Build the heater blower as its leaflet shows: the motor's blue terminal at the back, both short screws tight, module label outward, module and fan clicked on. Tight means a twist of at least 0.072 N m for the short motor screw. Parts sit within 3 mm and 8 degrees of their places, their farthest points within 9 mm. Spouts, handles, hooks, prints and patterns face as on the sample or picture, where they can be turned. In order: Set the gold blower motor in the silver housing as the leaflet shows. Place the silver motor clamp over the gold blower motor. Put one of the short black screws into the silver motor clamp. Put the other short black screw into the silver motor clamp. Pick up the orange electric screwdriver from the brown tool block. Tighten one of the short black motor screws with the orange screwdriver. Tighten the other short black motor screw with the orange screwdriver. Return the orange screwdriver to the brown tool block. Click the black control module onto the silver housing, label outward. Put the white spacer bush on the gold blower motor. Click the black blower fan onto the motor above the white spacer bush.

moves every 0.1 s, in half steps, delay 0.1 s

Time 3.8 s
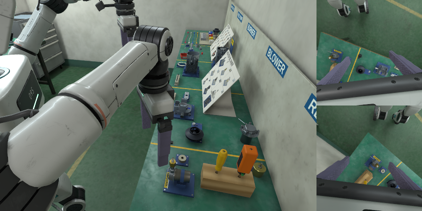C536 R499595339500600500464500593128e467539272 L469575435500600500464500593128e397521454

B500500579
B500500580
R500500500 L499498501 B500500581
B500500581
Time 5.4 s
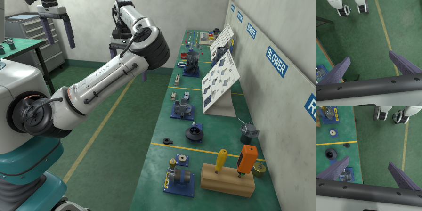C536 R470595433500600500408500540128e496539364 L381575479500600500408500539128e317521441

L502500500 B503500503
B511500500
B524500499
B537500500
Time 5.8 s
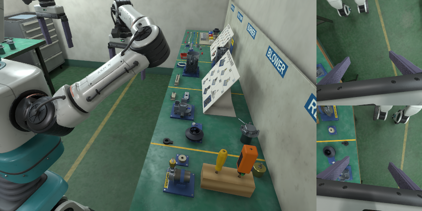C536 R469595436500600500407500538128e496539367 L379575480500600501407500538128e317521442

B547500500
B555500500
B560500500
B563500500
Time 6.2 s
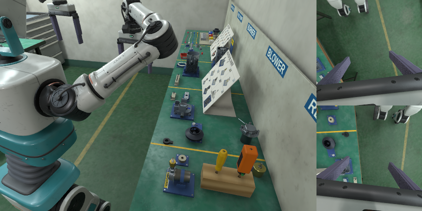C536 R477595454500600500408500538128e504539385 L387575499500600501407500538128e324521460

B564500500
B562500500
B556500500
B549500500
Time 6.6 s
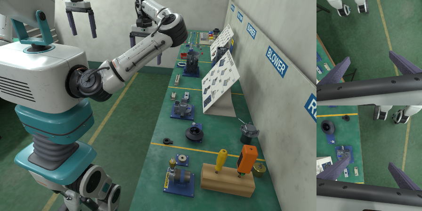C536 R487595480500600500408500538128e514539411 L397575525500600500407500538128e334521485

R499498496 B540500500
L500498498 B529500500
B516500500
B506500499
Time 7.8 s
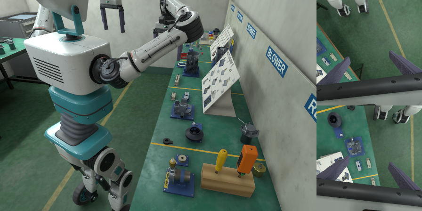C536 R516595490500600500417500556128e529539417 L437575552500600500417500555128e368521526

R502500499 B541497425
B539497428
B536498432
B533498439
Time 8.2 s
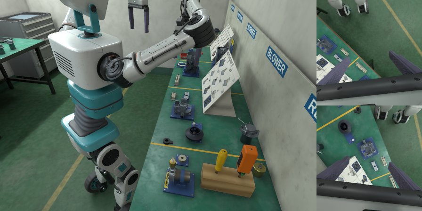C536 R539595477500600500431500573128e535539403 L476576556500600500431500573128e402521546

B528498448
R498500501 B522499460
B515500472
B508500485
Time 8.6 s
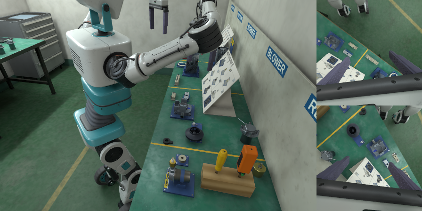C536 R553595465500600500444500583128e537539392 L503576552500600500444500583128e429521554

R497498503 L496498501
hold
hold
hold
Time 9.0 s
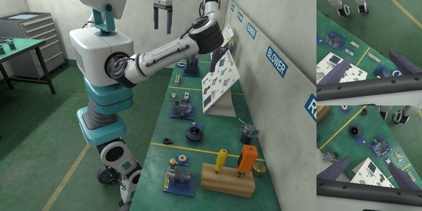C536 R555595463500600500446500584128e537539391 L507575551500600500446500584128e433521555

hold
E498501
E482509
E453524
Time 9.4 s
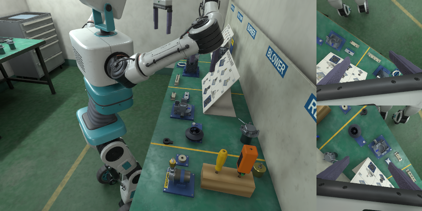C536 R555595463500600500446500584128e537539391 L507575551500600500446500584128e433521555

E419541
E393554
E383559
E391556
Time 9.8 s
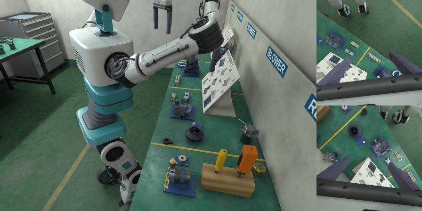C536 R555595463500600500446500584128e537539391 L507575551500600500446500584128e433521556

E415543
hold
hold
hold
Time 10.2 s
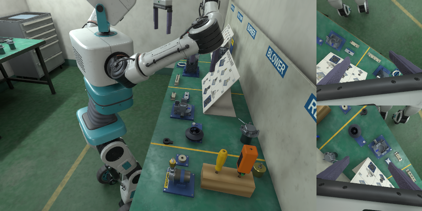C536 R555595463500600500446500584128e537539391 L507575551500600500446500584128e433521556

hold
hold
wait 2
R505504492500502500460
R512512481500506500460
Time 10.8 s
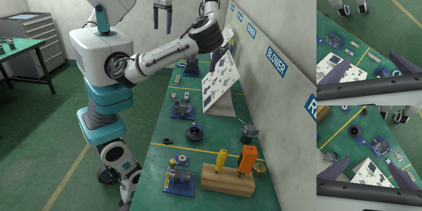C536 R555595463500600500446500584128e537539391 L507575551500600500446500584128e433521556

R523522462502512498460
R532532444502518496500
R544540427502524496460
R551548416500528496460e489536433
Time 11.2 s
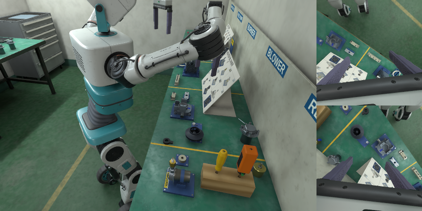C536 R559599456501600501454500589096e537543384 L507575551500600500446500584128e433521556

R553552410500530496460e485540433
R553550410500530496480e483542436
R553550410500530496500e481544440
R555550410500530494500e478540446
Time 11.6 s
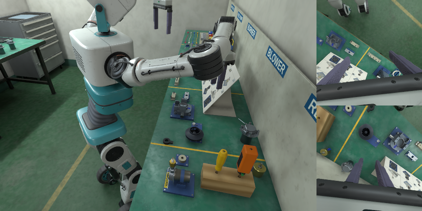C536 R570610437504600502474500597040e534552369 L507575551500600500446500584128e433521556

R553552410500528494500
R553550410498528494500
R555550408498530496500
R555550410498528496500
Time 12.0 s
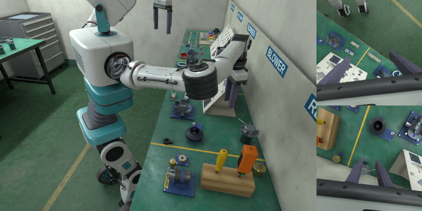C536 R582622417508600501496499600040e529562358 L507575551500600500446500584128e433521556

R553552410498526494500
R553552410498522494500
R553550408498516494500
R553550410498510494500
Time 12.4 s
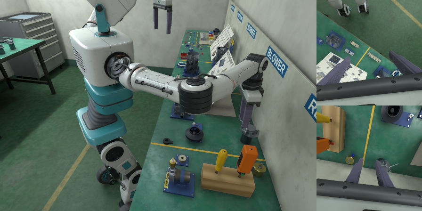C536 R594633397511599498516500599040e526568353 L507575551500600500446500584128e433521556

R551556418498504494500
R544564425
R537566441498500496500
R527562456498500496500
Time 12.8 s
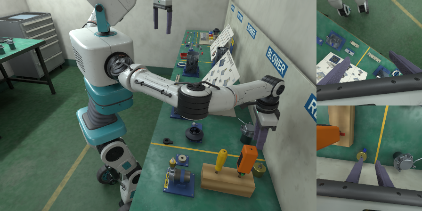C536 R605645378514599497520500598040e526572352 L507575551500600500446500584128e433521556

R518554471
R514542479
R509528489
R504518494500500498500
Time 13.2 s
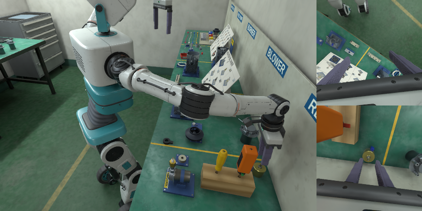C536 R609657371515599497520500598040e528574355 L507575551500600500446500584128e433521556

R502508496
hold
R500500500
hold
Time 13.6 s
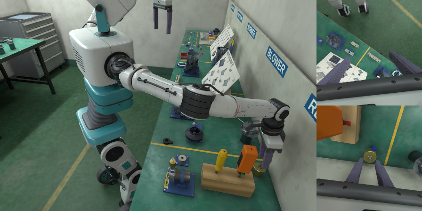C536 R610660370516599497520500598040e528574355 L507575551500600500446500584128e433521556

R500502500
R500508500
R500514502
R502522502e504512502
R502526502
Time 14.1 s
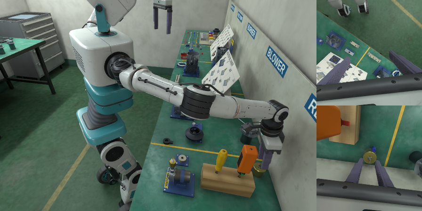C536 R610662370516599497520500598040e529574355 L507575551500600500446500584128e433521556

R500522502
R500512502
R500506500
R500502500
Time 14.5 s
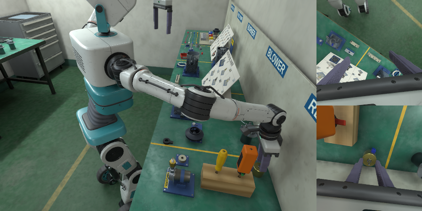C536 R610666370516599497520500598040e529576356 L507575551500600500446500584128e433522555

hold
R500500500500500500460
hold
hold
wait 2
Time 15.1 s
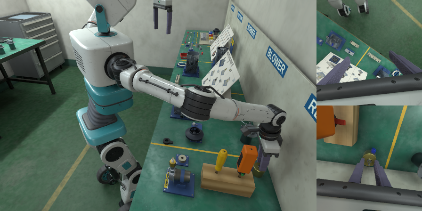C536 R610666370516599497520500598021e529576356 L507575551500600500446500584128e433522555

hold
hold
hold
R500488500
R500472500
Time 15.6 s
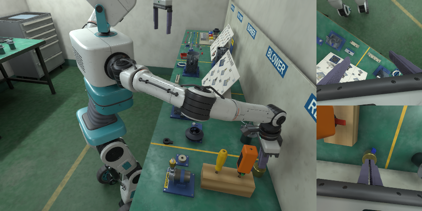C536 R610666370516599497520500598005e529576356 L507575551500600500446500584128e433522555

R500444504
R495418508
R491398517
R484392529
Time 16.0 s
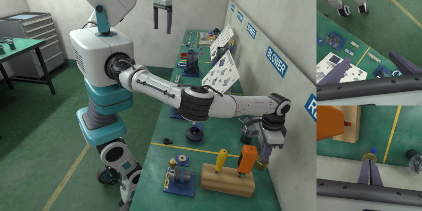C536 R609652371516599497520500598005e527575354 L507575551500600500446500584128e433522555

R472398546
R461412563
R447444582
R440476596500506500500
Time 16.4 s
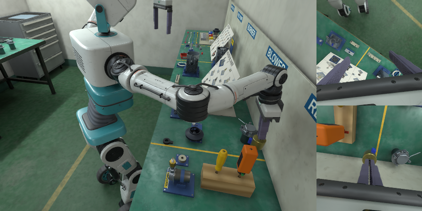C536 R603632382517599496520500598005e525573351 L507575551500600500446500584128e433522555

R438498600500530500500
R436504599502558502500e522482524
R436510597502578502500e533472539
R436512595502588500500
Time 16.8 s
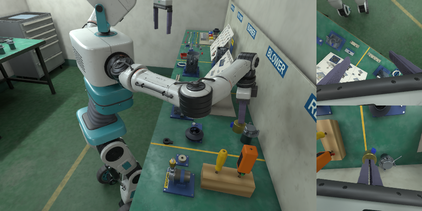C536 R589632403515599492548500588005e527571354 L507575551500600500446500584128e433521555

R434512595502592500500
R434512597502592500500
R434512597502594500500
R436512597502594500500e536476575
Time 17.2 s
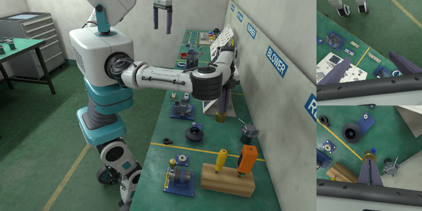C536 R575635424507599484593500538005e536566366 L507575551500600500446500584128e433521555

R436512597502594500500
R436512597502594500500
R436512597502592500500
R436510597502592500500
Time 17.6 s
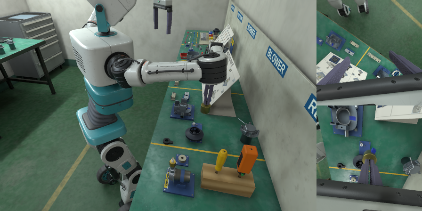C536 R561638445495599484595500469005e543562383 L507575551500600500446500584128e433521555

R438510598500592500500e513490567
R440512596500590500500e509488567
R447512586500580498500
R454512573500568498500
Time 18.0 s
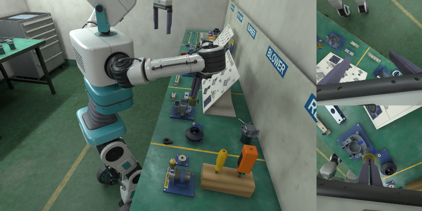C536 R548640466486599490555500417005e546560398 L507575552500600500446500584128e433521555

R463512557502556500500
R473512544502544500500
R482508531500528500500
R488506519500516500500
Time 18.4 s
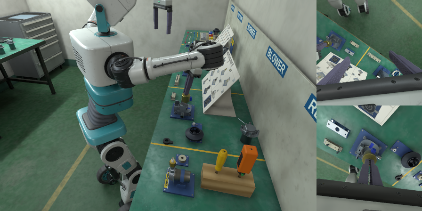C536 R540643478484599497520500402005e547560406 L507575551500600500446500584128e433521555

R495502508500508500500
hold
hold
hold
R500506500
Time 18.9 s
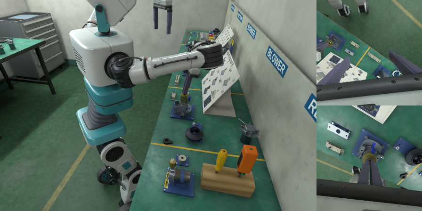C536 R540644480484599497515500401005e547561408 L507575551500600500446500584128e433521555

R500518498
R500530498500498500500
R500536498
R498532500500498500500
